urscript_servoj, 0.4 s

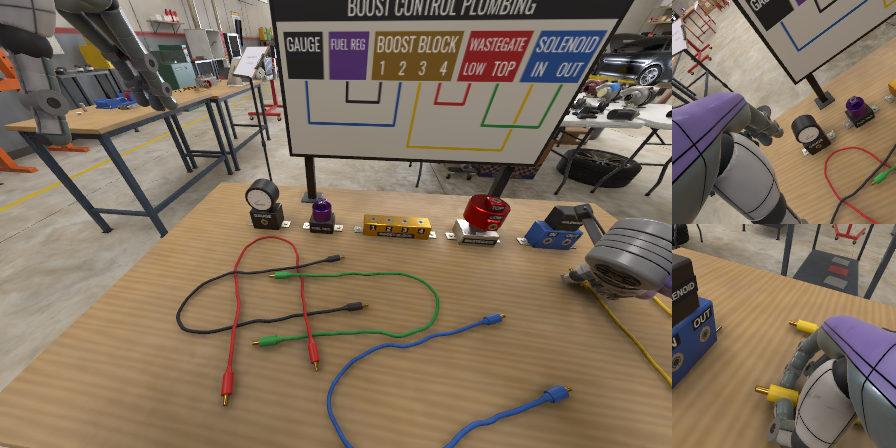R joints 96 76 -73 111 -142 89 -45, 523 -451 851, 40 0 -91, 2 -100 0, 1, tips 18 34 106, 20 57 108, 6 44 66, -10 41 58. L joints 159 64 -73 119 98 -105 56, 405 233 1180, 0 0 -100, -100 0 0, 96, tips 15 12 123, 21 -106 124, 4 -106 125, -13 -107 122. Torso joints 338. Base. Camera 196 8 1229, 77 8 -63, 10 -100 0
servoj([1.6689, 1.3197, -1.2826, 1.9371, -2.4870, 1.5570, -0.7842]) # right
rq_move(252) # right
set_thumb([0.018, 0.034, 0.106]) # right
set_index([0.020, 0.057, 0.108]) # right
set_middle([0.006, 0.044, 0.066]) # right
set_ring([-0.010, 0.041, 0.058]) # right
servoj([2.7821, 1.1215, -1.2687, 2.0818, 1.7188, -1.8316, 0.9793]) # left
rq_move(0) # left
set_thumb([0.015, 0.012, 0.123]) # left
set_index([0.021, -0.106, 0.124]) # left
set_middle([0.004, -0.106, 0.125]) # left
set_ring([-0.013, -0.107, 0.122]) # left
set_torso([0.338])
set_base([0.000, 0.000, 0.0000])

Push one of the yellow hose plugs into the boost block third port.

servoj([1.8249, 1.2077, -1.2556, 1.9394, -2.4577, 1.8128, -1.0497]) # right
rq_move(254) # right
set_thumb([0.019, 0.045, 0.100]) # right
set_index([0.021, 0.046, 0.102]) # right
set_middle([0.006, 0.045, 0.063]) # right
set_ring([-0.010, 0.043, 0.055]) # right
set_base([0.000, 0.000, -0.0001])
